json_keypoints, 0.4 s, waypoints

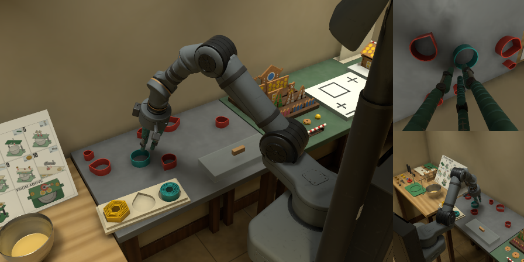R 695 74 55, 33 5 -94, -14 99 1, 26. Base. Camera -233 677 944, 59 -53 -61, -68 -73 -2
{"arm": {"points": [654.8, 67.7, 167.8, 697.7, 51.2, 54.6, 691.4, 96.7, 54.9]}, "base": [0.0, 0.0, 0.000]}

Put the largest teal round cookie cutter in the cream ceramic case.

{"arm": {"points": [668.1, 83.9, 175.7, 698.6, 52.5, 58.3, 688.7, 123.2, 58.6]}, "base": [-0.1, -0.2, 0.000]}
